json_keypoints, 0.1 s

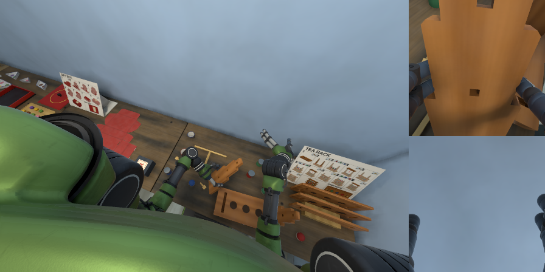R 565 -216 1149, 94 19 -29, -13 97 20, 126, tips 0 -75 146, 12 74 147, -12 74 147. L 323 2 942, 17 -75 -63, -91 -37 20, 84, tips 0 49 145, 12 -51 147, -12 -51 146. Base. Camera 96 22 1770, 48 17 -86, 33 -94 0
{"right": {"points": [452.8, -238.4, 1184.1, 575.0, -286.8, 1134.4, 555.7, -145.0, 1163.8], "thumb": [0.0, -74.9, 145.6], "index": [11.5, 73.7, 146.7], "middle": [-11.5, 73.7, 146.7]}, "left": {"points": [302.4, 92.7, 1018.6, 276.0, -16.9, 952.6, 370.0, 21.6, 932.2], "thumb": [0.0, 49.3, 145.0], "index": [11.5, -51.3, 146.5], "middle": [-11.5, -51.4, 146.2]}, "base": [0.0, 0.0, 0.000]}

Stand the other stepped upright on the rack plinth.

{"right": {"points": [452.6, -238.3, 1184.1, 574.8, -286.6, 1134.4, 555.5, -144.8, 1163.9], "thumb": [0.0, -74.8, 145.6], "index": [11.5, 73.6, 146.8], "middle": [-11.5, 73.6, 146.8]}, "left": {"points": [270.8, 79.4, 1017.7, 245.2, -34.7, 965.9, 331.6, -15.7, 957.5], "thumb": [0.0, 19.1, 140.4], "index": [11.5, -24.4, 144.5], "middle": [-11.5, -24.4, 144.2]}}
